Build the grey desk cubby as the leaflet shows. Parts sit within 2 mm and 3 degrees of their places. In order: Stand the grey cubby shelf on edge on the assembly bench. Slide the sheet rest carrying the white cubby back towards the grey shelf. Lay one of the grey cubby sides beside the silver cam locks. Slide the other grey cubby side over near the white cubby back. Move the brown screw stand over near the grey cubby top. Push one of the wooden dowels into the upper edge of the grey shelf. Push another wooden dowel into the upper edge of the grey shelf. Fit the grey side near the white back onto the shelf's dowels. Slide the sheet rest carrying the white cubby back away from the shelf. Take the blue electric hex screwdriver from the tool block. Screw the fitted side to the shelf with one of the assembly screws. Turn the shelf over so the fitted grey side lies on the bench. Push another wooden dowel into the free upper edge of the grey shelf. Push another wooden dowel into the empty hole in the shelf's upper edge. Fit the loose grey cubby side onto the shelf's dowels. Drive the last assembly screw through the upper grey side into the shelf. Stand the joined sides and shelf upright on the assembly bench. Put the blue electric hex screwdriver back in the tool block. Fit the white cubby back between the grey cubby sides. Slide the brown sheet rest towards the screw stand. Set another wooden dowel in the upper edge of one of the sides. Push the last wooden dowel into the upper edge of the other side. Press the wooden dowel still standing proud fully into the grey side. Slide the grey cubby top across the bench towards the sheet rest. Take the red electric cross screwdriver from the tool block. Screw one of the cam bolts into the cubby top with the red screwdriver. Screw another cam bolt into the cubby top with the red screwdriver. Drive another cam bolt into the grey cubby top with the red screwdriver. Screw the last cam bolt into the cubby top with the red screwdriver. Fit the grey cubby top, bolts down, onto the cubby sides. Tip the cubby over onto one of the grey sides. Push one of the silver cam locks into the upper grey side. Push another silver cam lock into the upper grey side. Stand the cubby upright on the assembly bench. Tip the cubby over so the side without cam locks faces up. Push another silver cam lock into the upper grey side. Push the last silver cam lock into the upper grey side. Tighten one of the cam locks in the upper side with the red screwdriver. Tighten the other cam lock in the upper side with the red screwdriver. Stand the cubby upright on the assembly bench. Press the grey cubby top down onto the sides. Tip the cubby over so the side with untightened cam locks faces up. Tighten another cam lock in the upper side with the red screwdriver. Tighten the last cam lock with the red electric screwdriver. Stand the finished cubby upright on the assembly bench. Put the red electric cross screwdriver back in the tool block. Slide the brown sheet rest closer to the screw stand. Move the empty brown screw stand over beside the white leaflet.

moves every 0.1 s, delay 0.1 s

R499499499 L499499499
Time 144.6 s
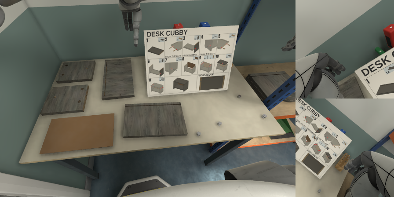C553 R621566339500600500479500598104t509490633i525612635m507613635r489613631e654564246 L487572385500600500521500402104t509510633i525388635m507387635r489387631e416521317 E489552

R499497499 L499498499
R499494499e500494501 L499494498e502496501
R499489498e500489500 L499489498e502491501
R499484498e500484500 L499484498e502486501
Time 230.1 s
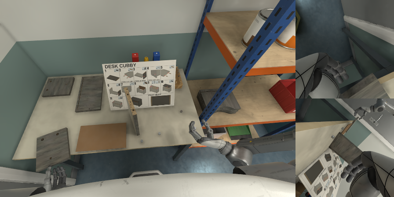C556 R566667323475495597403502475045t514520634i525582636m506581635r489582631e639590281 L379697272459500591500400500046t514480634i525418635m506418635r489417631e368602195 E495556

L492499518
L494500513
L496499510
L498499505
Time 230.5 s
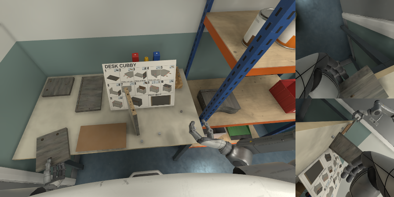C556 R566667323475495597403502475045t514520634i525582636m506581635r489582631e639589281 L375697279459500591500400500046t514480634i525418635m506418635r489417631e366602200 E495556

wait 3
L500500499
Lt500498500i500502500m500501500r500502500
Lt501495500i500505500m500504500r500505500
Li500505500r500505500
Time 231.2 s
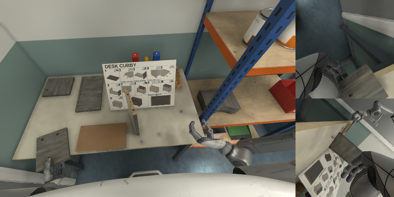C556 R566667323475495597403502475045t514520634i525582636m506581635r489582631e639589281 L375697280459500591500400500045t514479634i525419635m506418635r489418631e366602200 E495556

Lt501496500i500505500m500504500r500505500
Lt501497500i500505500m500504500r500505500
Lt501497500i500505500m500504500r500505500
Lt501497500i500505500m500504500r500505500
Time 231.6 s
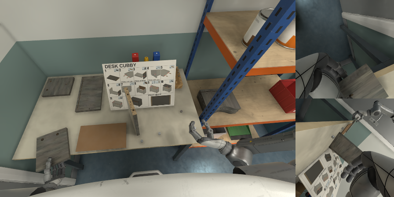C556 R566667323475495597403502475045t514520634i525582636m506581635r489582631e639589281 L375697280459500591500400500033t514474634i525426635m506424635r489425631e366602200 E495556

Lt501496500i500505500m500504500r500505500
Li500505500m500504500r500505500
Lt501496500i500505500m500504500r500505500
Lt501496500i500505500m500504500r500505500
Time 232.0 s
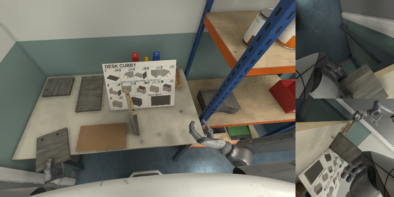C556 R566667323475495597403502475045t514520634i525582636m506581635r489582631e639589281 L375697280459500591500400500024t515470634i525432636m506429635r489431631e366602200 E495556

Li500506500m500504500r500505500
Lt500501500i500506500m500504500r500505500
Li500506500m500504500r500505500
Li500501499m500504500r500503500
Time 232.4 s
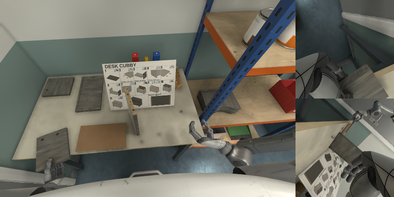C556 R566667323475495597403502475045t514520634i525582636m506581635r489582631e639589281 L375697280459500591500400500018t515469634i525437636m506434635r489437632e366602200 E495556

Lm500505500r500500499
Lm500505500
Lm500505500
Lt502477493i498513495m500505497r500503499
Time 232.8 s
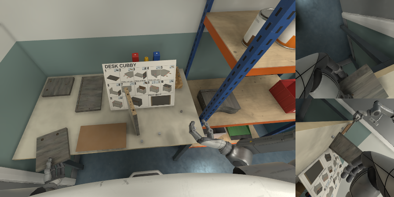C556 R566667323475495597403502475045t514520634i525582636m506581635r489582631e639589281 L375697280459500591500400500017t515470634i525437635m506438636r489437631e366603200 E495556

Lt506456480i496524489m499512493r500505498
Lt509444465i494533481m499517489r500508497
Lt508446466m499518490
Lt508446466i496534481m500519490r500508497
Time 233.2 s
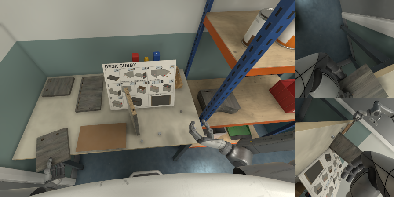C556 R566667323475495597403502475045t514520634i525582636m506581635r489582631e639589281 L375697280459500591500400500011t516466633i523439635m506438635r489438631e366602200 E495556

Lt508447466
Lt508446465
L500498499t508445465r501507497
L500491499502500500500t508445465
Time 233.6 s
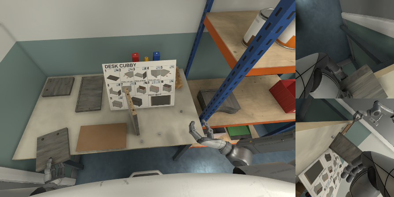C556 R566667323475495597403502475045t514520634i525582636m506581635r489582631e639589281 L375697280459500591501400500011t516467634i524440635m501439635r488439631e366603200 E495556

L500484499504500501500t508446465
L500482499505500501500t508446465
L500483499505500502500t507445465
L500489500t507445465
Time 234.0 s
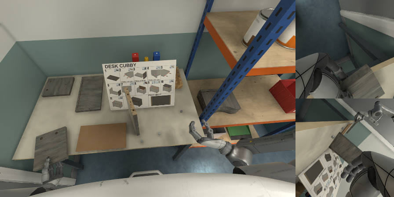C556 R566667323475495597403502475045t514520634i525582636m506581635r489582631e640589281 L375692280459496591501400496011t516467634i524440635m501440634r488440630e365600199 E495556

L500494500t507445464
Lt507445464
Lt507445464
Lt507445464
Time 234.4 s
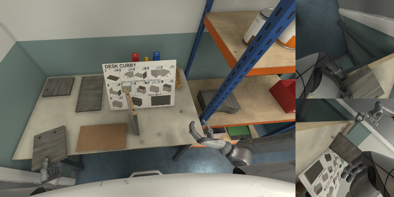C556 R566667323475495597403502475045t514520634i525582636m506581635r489582631e640589281 L375689280459494591503400495011t516467634i524440635m501440634r488440630e364599198 E495556

L500499499502500500500t506445464
L506495496502500502500t506445465
L515487491502501505500t506445465m504518490
L525480488502502507500t506445465
L530477490502503507500t506445465i494533480
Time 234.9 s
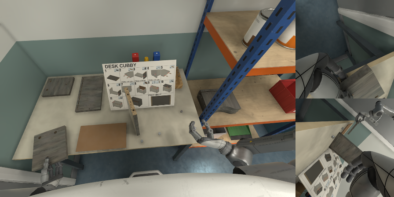C556 R566667323475495597403502475045t514520634i525582636m506581635r489582631e640589281 L378687279460492591505400493011t516467634i524440635m502440634r488440630e365600197 E495556

L534477496501504504500t506445465m500516492
L535479505501505501500t505445465
L534484515501504498500t505445465i494532481
L531491524501502496500t505445465e506515510
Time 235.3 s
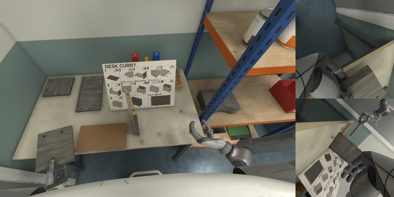C556 R566667323475495597403502475045t514520634i525582636m506581635r489582631e639589282 L391679278465490593510401493011t516467634i525440635m505439635r489439630e367600194 E495556

L527495527501501495500t505445465
L522497525501500496500t505445465
L515498517500500497500t505445465
L508498507t505445465
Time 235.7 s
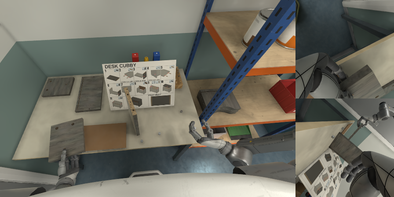C556 R566667323475495597403502475045t514520634i525582636m506581635r489582631e639590281 L402676288466492594504400493011t516467634i524440635m504439635r489439630e370607197 E495556

L502498500501500500500t505445465
Lt505445465
L499499499t505445465
Lt505445465i494533480
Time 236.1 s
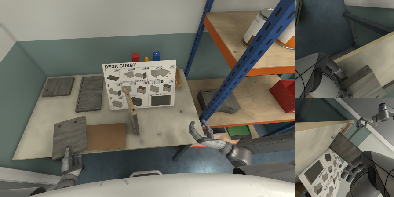C556 R566667323475495597403502475045t514520634i525582636m506581635r489582631e639590281 L404676290466493594503400493011t516467634i524440635m504439635r489439630e371608198 E495556

Lt504445465 B500499500
Lt504445465 B496494500
Lt504445465 B490483500
Lt504445465 B483471500
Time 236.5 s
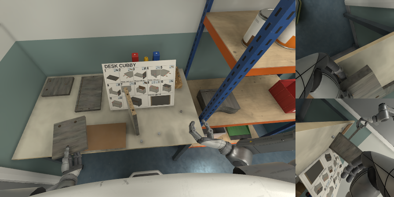C556 R566667322475495597403503475045t514520634i525582636m506581635r489582631e640589281 L405677290466493594503400493011t516467634i525440635m504439635r489439630e371608198 E495556

Lt504445465 B477460500
Lt504445465 B471452500
Lt504445465 B468446500
Lt504445465 B467444500
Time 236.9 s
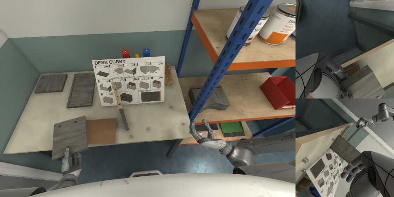C556 R566667322475495597403502475045t514520634i525582636m506581635r489582631e637589282 L405676290466493594503400493011t516467634i525440635m504439635r489439630e368608199 E495556

Lt504445465 B468446500
Lt504445465 B470450500
Lt504445465 B474456500
Lt503445465 B479465500
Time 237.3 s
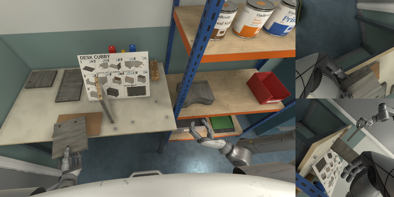C556 R565667323475495597403502475045t514520634i525582636m506581635r489582631e636590283 L404676290466492594503400493011t516467634i525440635m504439635r489439630e368608200 E495556

Lt503445465 B486477500
Lt503445465
Lt503445465
Lt503445465
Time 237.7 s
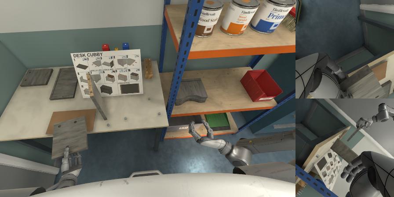C556 R564667323474494597403502475045t514520634i525582636m506581635r489582631e637590282 L403676291466492594504400493011t516467634i525440635m504439635r489439630e369608199 E495556

Lt503445465
Lt503445465
Lt503445465
L502498498t503445465
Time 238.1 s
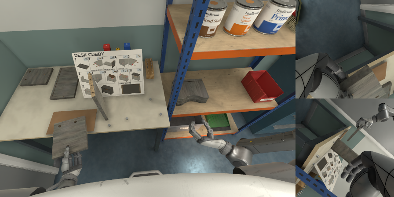C556 R566667323475495597403502475045t514520634i525582636m506581635r489582631e640589281 L404676290466493594503400493011t516467634i525440635m504439635r489439630e371608198 E495556

Lt503445465
Lt503445465
Lt502445465
Lt502445465
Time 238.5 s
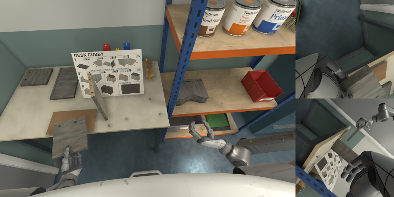C556 R566667323475495597403502475045t514520634i525582636m506581635r489582631e639590281 L404676290466493594503400493011t516467634i525440635m504439635r489439630e371608198 E495556

L506499495501502501500t502445465
L518499489501505503500t502445465
L529499483502507504500t502445465
L535499479502509505500t502445465
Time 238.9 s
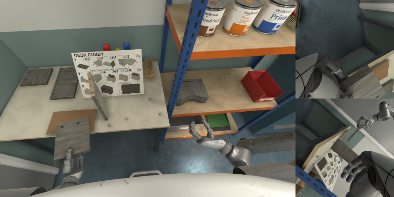C556 R566667323475495597403502475045t514520634i525582636m506581635r489582631e639590281 L409676288470492595505400493011t516467634i525440635m504439635r489439630e372609197 E495556

L537499479502510505500t502445465
L539499482502511505500t502445465
L539497489502511503500t502445465
L539494500502511502500t502445465
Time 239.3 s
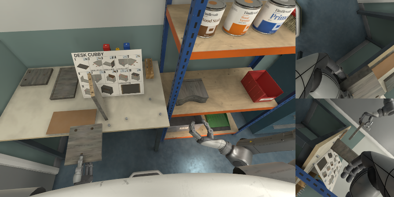C556 R566667323475495597403502475045t514520634i525582636m506581635r489582631e639590281 L425676280485489598511401490011t516467634i525440635m504439635r489439630e376612194 E495556

L538492509503511500500t502445465e507512511
L538491514503511499500t501445465e507514515
L538490515503510499500t501445465e507514515
L538490515503510499500t501445465
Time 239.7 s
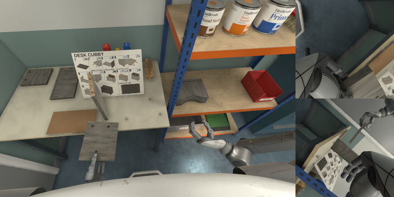C556 R566667323475495597403502475045t514520634i525582636m506581635r489582631e639589281 L441673284500486599509401486011t516467634i525440635m504439635r489439630e380617197 E495556

L538491516503510499500t501445465
L538493516502510499500t501445465
L538498519501506499500t501445465
L539506525500500498500t501445465
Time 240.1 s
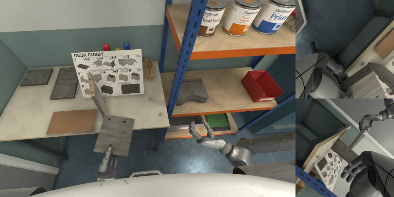C556 R566667323475495597403502475045t514520634i525582636m506581635r489582631e639590281 L458670291513484598506402483011t516467634i525440635m504439635r489439630e385624203 E495556

L539514530498494498500t501445465
L540518533498492498500t501445465e555533521
L539519533497491498500t501445465e557530524
L538519532497491498500t501445465e557525525
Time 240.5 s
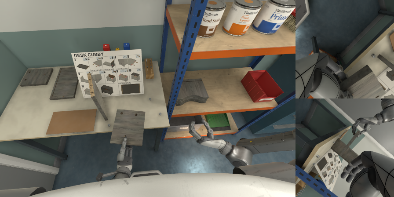C556 R566667323475495597403502475045t514520634i525582636m506581635r489582631e639590281 L474677304504486599505401486011t516467634i525440635m504439635r489439630e403637210 E495556

L535518529497491498500t501445465e556519524
L531515526497492499500t501445465
L526512521498494499500t501445465
L519510515498496499500t501445465
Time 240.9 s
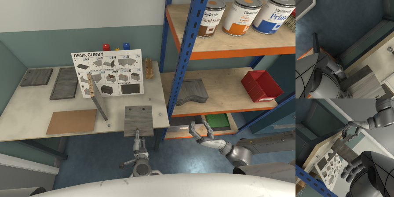C556 R565667322475495597403502475045t514520634i525582636m506581635r489582631e639590281 L487685317492490599505401491011t516467634i525440635m504439635r489439630e425645219 E495556

L512506510499497499500t501445465
Lt501445465
L501499500t501445465
Lt501445465
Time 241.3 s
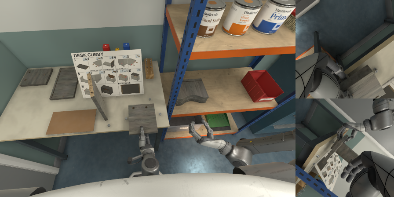C556 R565667322475495597403502475045t514520634i525582636m506581635r489582631e639590281 L492687320488492599505400492011t516467634i525440635m504439635r489439630e434647224 E495556

Lt501445465
Lt501445465
Lt501445465
L498498499t501445465
Lt501445465
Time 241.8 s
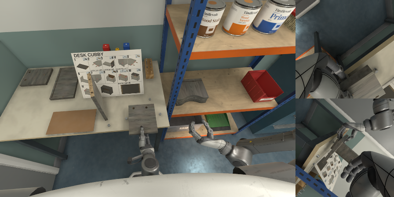C556 R565667322475495597403502475045t514520634i525582636m506581635r489582631e639590281 L492687320488492599504400493011t516467634i525440635m504439635r489439630e434647224 E495556

Lt501445465
Lt501445465
Lt501445465
L500500499t501445465m501515493
L502509498501500498500t501445465
L504518498502501496500t501445465
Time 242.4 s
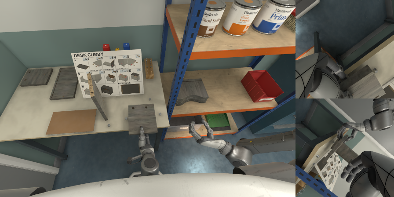C556 R565667322475495597403502475045t514520634i525582636m506581635r489582631e639590281 L491687320488492599504400493011t516467634i525440635m504439635r489439630e434647224 E495556

L503520499t501445465
L502516500501501498500t501445465
L501512499t501445465
L500508499t501445465
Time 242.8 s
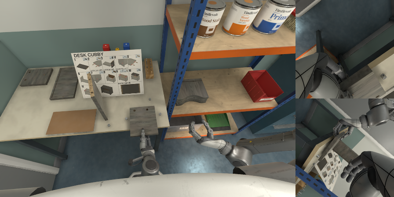C556 R565667322475495597403502475045t514520634i525582636m506581635r489582631e639590281 L493695320488492599501400492011t516467634i525440635m505439635r489439630e435647226 E495556

L500504499t501445465
Lt501445465
L499499499t501445465
Lt501445465
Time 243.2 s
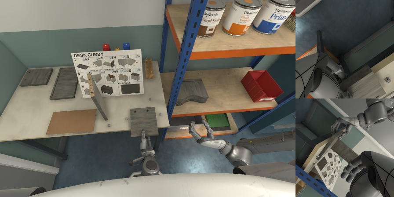C556 R565667322475495597403502475045t514520634i525582636m506581635r489582631e639590281 L493698320489492599500400492011t516467634i525440635m505439635r489439630e436647227 E495556

Lt501445465
L499500499t501445465
Lt501445465
L500500499t502445465
Lt502445465
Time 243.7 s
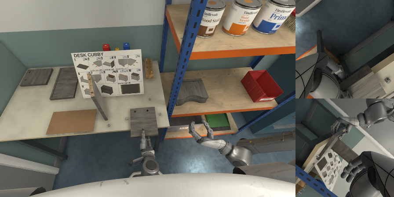C556 R565667322475495597403502475045t514520634i525582636m506581635r489582631e639590281 L493698320489492599500400492011t516467634i525440635m505439635r489439630e436647227 E495556

Lt502445465
L499500499t502445465
Lt502445465
Lt502445465
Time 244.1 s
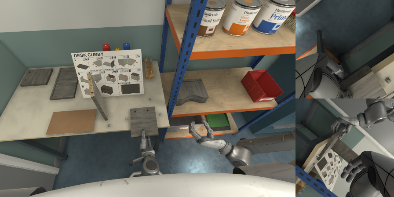C556 R565667323475495597403502475045t514520634i525582636m506581635r489582631e639590281 L493698320489492599500400492011t516467634i525440635m505439635r489439630e436647227 E495556

L499499499t502445465
Lt502445465
Lt502445465
Lt502445465
Lt502447468i494530482m501514493
Lt498474491i497515494m501506498r500503499
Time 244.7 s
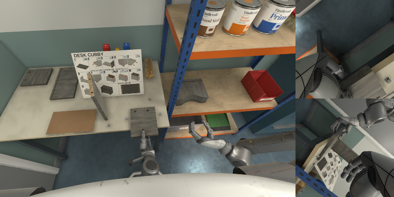C556 R565667323475495597403502475045t514520634i525582636m506581635r489582631e639590281 L493698320489492599500400492011t516467634i525440635m505439635r489439630e436647227 E495556

Lt500501500i499500500m499500500r500499500
Li500499500m499499500
Lm499499500r500499500
Lt500499500i501499500m500499500r500499500
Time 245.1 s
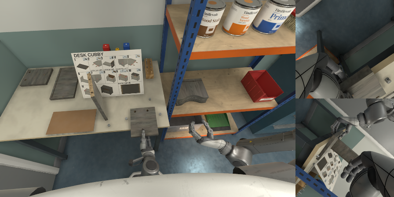C556 R565667322475495597403502475045t514520634i525582636m506581635r489582631e639590281 L493698320489492599500400492015t515470634i524439635m505438635r489438631e436647227 E495556

Lt500500499i500498500m499498500r500498500
Lt500503499i500493500m499493500r500494500
Lt499505500i500489500m500490500r500491500
Lt499507500i500488500m501489500r500488501
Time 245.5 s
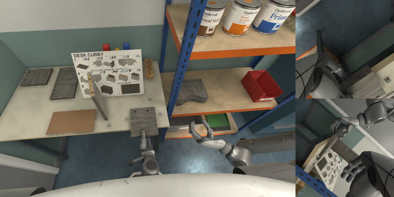C556 R565667323475495597403502475045t514520634i525582636m506581635r489582631e639590281 L493698320489491599500400491022t515472633i525434635m504433635r489434631e436647227 E495556

Lt499507500i500489500m502489500r500488501
Lt499506500i500491500m501491500r500489500
Lm501494500
Lr500497500
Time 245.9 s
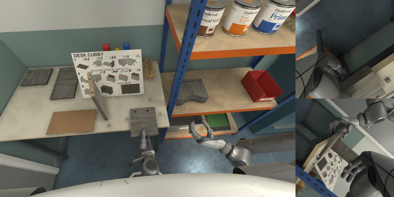C556 R565667323475495597403502475045t514520634i525582636m506581635r489582631e639590281 L493698320489491599500400491043t514480634i525420635m506420635r489420631e436647227 E495556

hold
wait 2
L501501487t500499500
L502502475
L502503466
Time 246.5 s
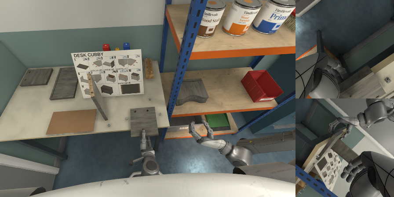C556 R565667322475495597403502475045t514520634i525582636m506581635r489582631e639590281 L494698319489491599500400491046t513481634i525419635m507419635r489418631e436647226 E495556

L502502465
L502502468
L502502474
L501501485
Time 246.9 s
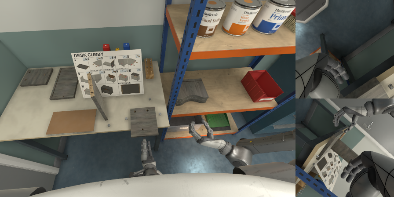C556 R565667323475495597403502475045t514520634i525582636m506581635r489582631e639590281 L495699306489492599500400492045t514480634i525419635m507419635r489418631e435646218 E495556

hold
hold
hold
hold
Li500499500
